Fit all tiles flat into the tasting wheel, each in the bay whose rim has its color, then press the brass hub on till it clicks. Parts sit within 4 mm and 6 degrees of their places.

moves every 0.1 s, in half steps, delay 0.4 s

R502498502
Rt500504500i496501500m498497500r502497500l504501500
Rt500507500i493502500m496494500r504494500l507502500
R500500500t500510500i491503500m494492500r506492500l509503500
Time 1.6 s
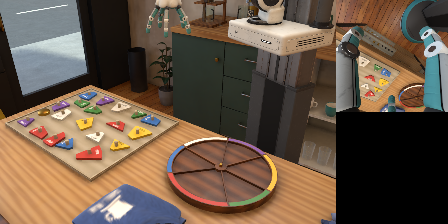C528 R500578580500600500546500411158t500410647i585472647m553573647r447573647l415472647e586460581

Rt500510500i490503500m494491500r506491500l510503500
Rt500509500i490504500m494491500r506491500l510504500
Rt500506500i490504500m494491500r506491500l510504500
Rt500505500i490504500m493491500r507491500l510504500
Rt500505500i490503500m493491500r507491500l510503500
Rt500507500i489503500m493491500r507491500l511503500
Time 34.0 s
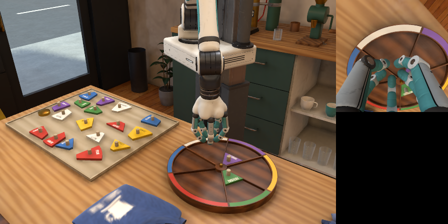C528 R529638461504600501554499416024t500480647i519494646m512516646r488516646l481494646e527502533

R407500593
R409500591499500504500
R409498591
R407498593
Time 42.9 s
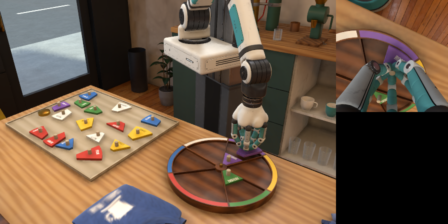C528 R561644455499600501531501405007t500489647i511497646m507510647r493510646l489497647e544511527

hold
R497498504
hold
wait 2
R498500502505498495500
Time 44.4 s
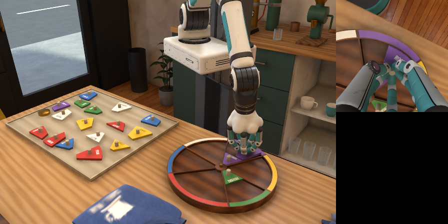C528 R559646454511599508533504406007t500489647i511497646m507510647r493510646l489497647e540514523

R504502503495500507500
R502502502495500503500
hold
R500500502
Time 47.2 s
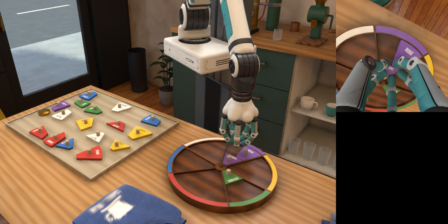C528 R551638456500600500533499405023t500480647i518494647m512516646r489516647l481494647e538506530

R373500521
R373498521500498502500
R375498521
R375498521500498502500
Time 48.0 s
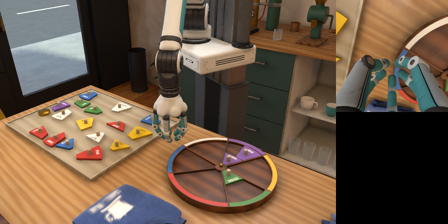C528 R497638464501600500535500406025t500480647i519494647m512517646r488516647l481494647e513503534

R375498521
R375498521500498502500
R375500521
R375502521500498502500
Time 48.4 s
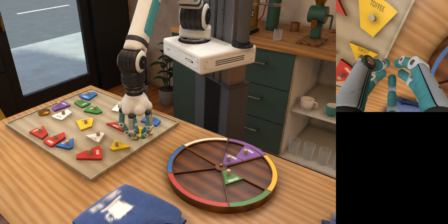C528 R469638468500600500537500407025t500480647i519494647m512517646r488516647l481494647e501505536

R377504521
R382508520500498502500
R396510518
R419512514
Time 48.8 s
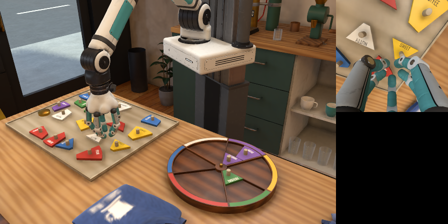C528 R441638472501600500538500408025t500480647i519494647m512517646r488516647l481494647e488512537

R448510510
R473506506
R489502504
hold
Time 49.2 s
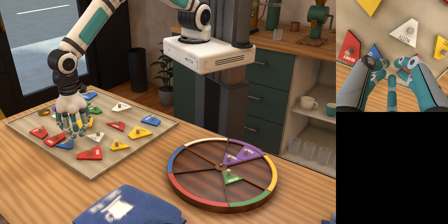C528 R416640476501600500539500408025t500480647i519494647m512517646r488516647l481494647e475522538

hold
hold
hold
hold
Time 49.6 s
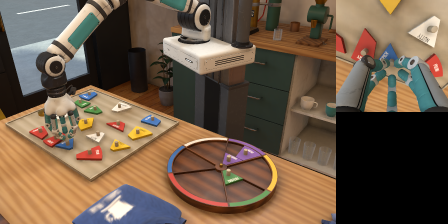C528 R408642477500600500539500408025t500480647i519494647m512517646r488516647l481494647e471527538

hold
R504498503
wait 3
R500504502
R498512502
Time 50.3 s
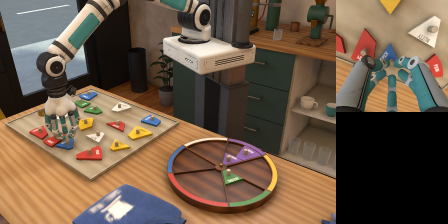C528 R408642477500600500539500408025t500480647i519494647m512517646r488516647l481494647e471527538

R498522502
R500526502
R502524502
R502518502
R499508504
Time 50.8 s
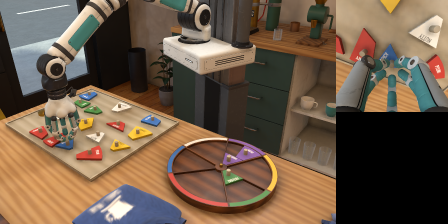C528 R408645477500600500539500408025t500480647i519494647m512517646r488516647l481494647e470529538

R499502504t500502500i498500500m499499500r501498500l502501500
R502500502t500505500i495501500m497496500r503495500l505502500
Rt500505500
R502498502t500505500i495502500m497496500r504495500l505502500
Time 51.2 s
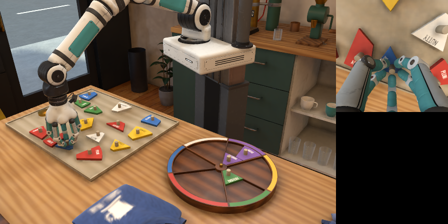C528 R408649477500600500539500408025t500480647i519494647m512517646r488516647l481494647e470531537

Rt500505500i494502500m497496500r504495500l505502500
Rt500505500i495502500m497496500r504495500l505502500
Rt500505500i494502500m497496500r503496499l506502500
Rt500500499i499500499m499499500r501499499l506502500
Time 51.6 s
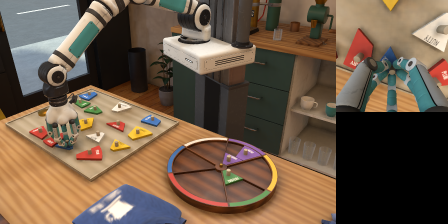C528 R408650477500600500539500408016t500484647i515495647m510514647r491512647l484495647e469532537

Rt500505497i493502495m497495496r505493495l506502496
Rt500509494i486505491m492489492r510487491l513504491
Rt500514492i479507487m489484488r513482486l518506486
Rt500514492i479507487m489485488l518506487
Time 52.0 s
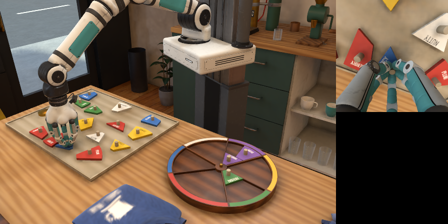C528 R407650477500600500539500408010t500487648i513496649m508511648r493510649l488496648e469532537

R502494502
R502484502
R502472502i480506487
R504460503500498500500
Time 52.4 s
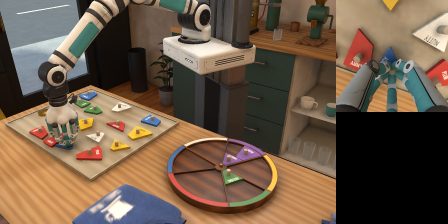C528 R407650477500600500539500408007t500488646i512496647m507510646r494509647l490497647e469532537

R512454500
R533458493500496500500
R557468487500494500500
R582478478500490500500
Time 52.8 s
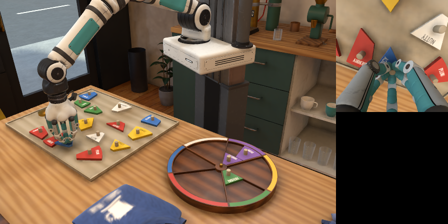C528 R408646477500600500539500408007t500489646i512496647m507510646r494509647l489497647e470530537

R604486472500486500500
R616492470500486500500
R620496468500486498500
R622498468500486498500
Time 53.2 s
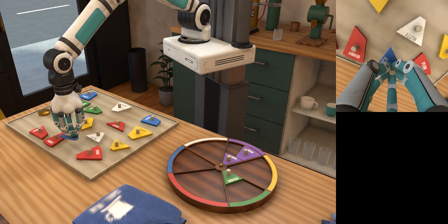C528 R417638474500600500543500410007t500489646i512496647m507510646r493509647l489497647e475523538

R622498468500484500500
R623498467500484500500
R623498467500484498500
R620498468498486498500
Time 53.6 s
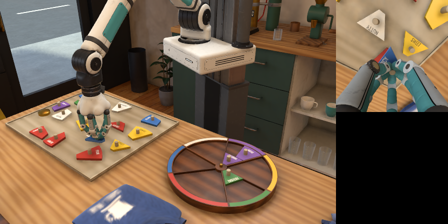C528 R442637467500600500552500415007t500489646i512496647m507510646r493509647l489497647e487514535

R620498468498486500500
R622498468500484500500
R622498468500484498500
R622498468500486498500
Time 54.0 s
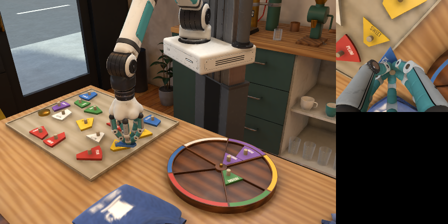C528 R469638459500600501562501422007t500489646i512496647m507510646r493509647l489497647e499510532

R620500468500486498500
R616502468498484498500
R610506471498486500500t500513493i480507487m490485489l518504488
R591510478500490500500
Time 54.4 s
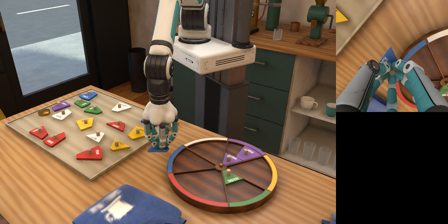C528 R495638451500600500571501429007t500489646i512496647m507510646r494509647l489497647e512509528

R567514484500492498500
R538516490498494498500
R518520499
R506516501
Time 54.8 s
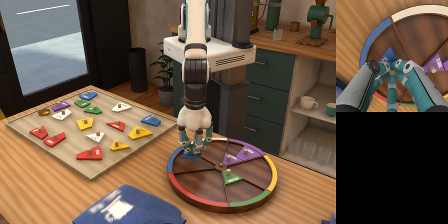C528 R520639444499600500578501437007t500488647i512496647m507510646r493509647l490497647e523512524

R502510502
R500504502
hold
hold
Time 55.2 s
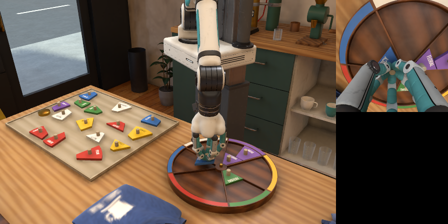C528 R528643442500600500580500440007t500488647i512496647m507510646r493509647l490497647e528515521

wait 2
R500502502
R500506502500498500500
R499508504
R499510504
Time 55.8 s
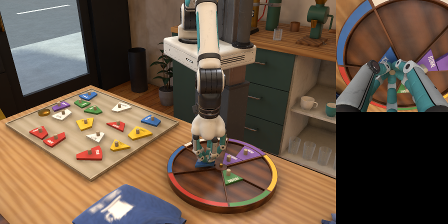C528 R528645442500600500580500440007t500488647i512496647m507510646r493509647l490497647e528516521

R502508502
R504506501
R506504501t500513492m491485490r513484488l518505488
R504502501
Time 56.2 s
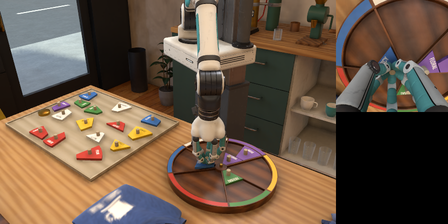C528 R527646442500600500580500440007t500488647i512496647m507510646r493509647l490497647e528517520

hold
R502500502
hold
hold
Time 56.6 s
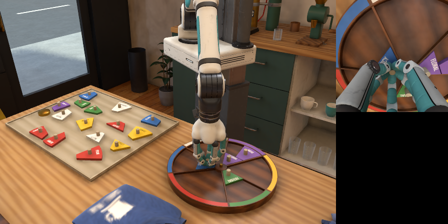C528 R528648442500600500580500440007t500489647i512496647m507510646r494509647l490497647e528518519

Rt500507496i489504494m495492495r507492494l509503494
Rt500501500i499500500m500499500r501500500l501500500
Rt500499500i501500500m500501500r500501500l499500500
Rm500501500r500501500
Rt500499499i501500499m500501499r500500499l499500499
Rm501501499r499501499
Rt500497499i503499499m502503499r498503499l497499499
Rt500496500i504499500r497503500l496499500
Rt500497500i503499500m501502500l497499500
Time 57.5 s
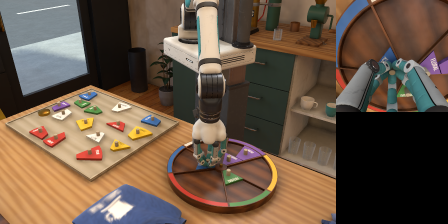C528 R528648442500600500580500440011t500486647i514495648m508511647r493511648l488496647e528518519

Rt500499500i501500500m500500501r498502500
R500492502t500501500
R500482502
R499470504i499500500
R498464510r501499500
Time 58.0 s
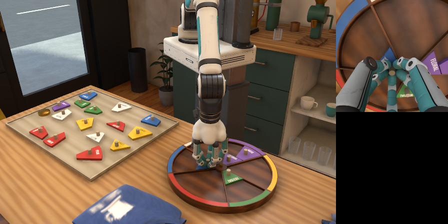C528 R528648442500600500580500440017t500483646i517495647m510514646r491513647l484495646e528518519

R491464521t500496500i503499500m502503500r498502500l497499500
R478468537500498500500
R465476557500496500500
R453484578500494500500
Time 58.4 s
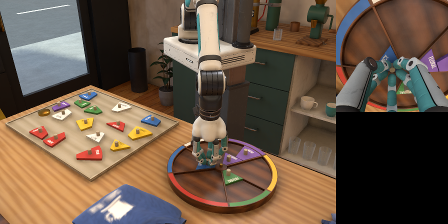C528 R528645442500600500580500440018t500484646i517495647m509513647r489514647l484495646e528517520

R445490593500494500500m501501500r500501500
R442494600502494500500
R440498602502492500500
R440498602500492502500
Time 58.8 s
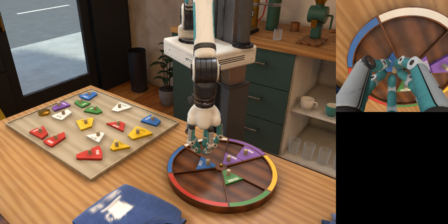C528 R524639449500600500581500442023t500480646i519494647m511516647r488516647l482494646e526509527

R440498602500494502500
R440500602502494500500
R440502600502492500500
R440502600500492500500
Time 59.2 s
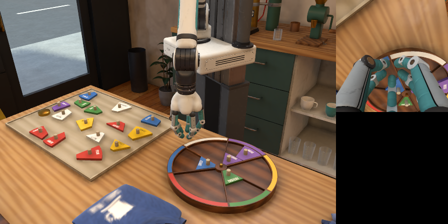C528 R511638470501600500584499446025t500480646i520494647m512517647r488517647l481494646e520499538

R440504600500494502500
R442506598502494502500
R450510585502494500500
R462512565
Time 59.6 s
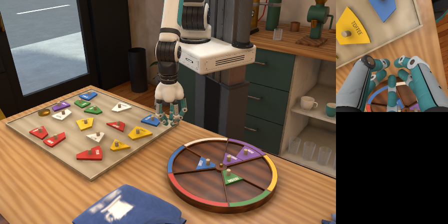C528 R498638492501600500587499451025t500480646i520494647m512517647r488517647l481494646e514492548

R473512544502498502500
R486508524502498502500
R494504511
hold
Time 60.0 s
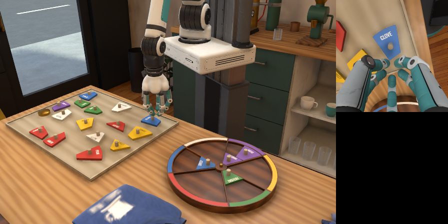C528 R485640512501600500589499455025t500480646i520494647m512517647r488517647l481494646e509489557

hold
hold
R502506502498500500500
R502516502
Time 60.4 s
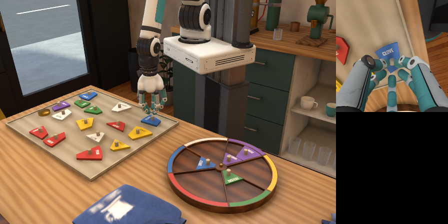C528 R481642518500600500590500456025t500480646i520494647m512517647r488517647l481494646e506489558

R499524504
R500528502
R500524502
R502518502
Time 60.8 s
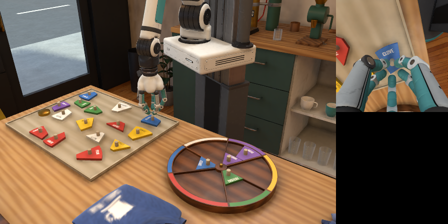C528 R481642518500600500590500456025t500480646i520494647m512517647r488517647l481494646e506489558

R502510502
R501504504
R500500502
hold
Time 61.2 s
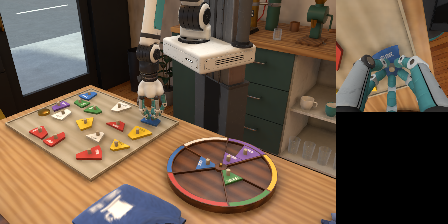C528 R481648518500600500590500456025t500480646i520494647m512517647r488517647l481494646e503492553

hold
Rt500501500i498501500m499498500r501498500l501500500
Rt500505500i494502500m497496500r503495500l504501500
Rm497496500
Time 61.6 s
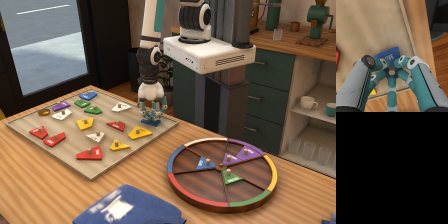C528 R481650518500600500590500456025t500480646i520494647m512517647r488517647l481494646e502493552

Rt500505500i494502500m497496500r504495500l505501500
Rt500505500i494502499m497495500r504495499l505501500
Rt500505500i494502499m497495500r504495499l505501500
Rt500505500i496501499m496495499l505502500
Rt500500499i499500499m499499499r501499499l505502500
Rt500505497i492503495m495493495r505493495l507502496
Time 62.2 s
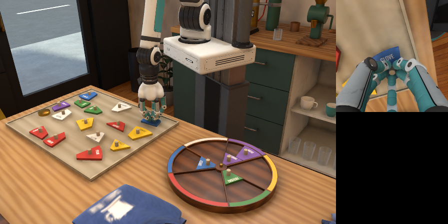C528 R481650518500600500590500456015t500484647i514495647m509513647r491512647l485495647e502493552

Rt500510494i485505491m491488491r509487491l513504491
Ri485505491
R500486502r509488492
R502472502r509489492
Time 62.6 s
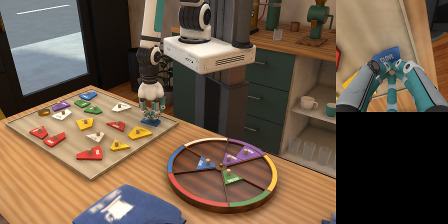C528 R481650518500600500590500456010t500487648i512496648m508511648r492511648l488496648e502493552

R504460501
R505456495
R514460478
R525468457500498500500
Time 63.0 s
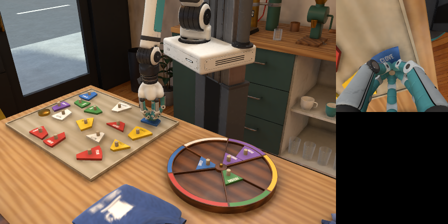C528 R481649518500600500590500456008t500488646i511496647m507510647r493509647l489496647e503493553

R535478435
R543488420500498500500
R548494410
R551496407500498498500m492488491r509488491l513504491
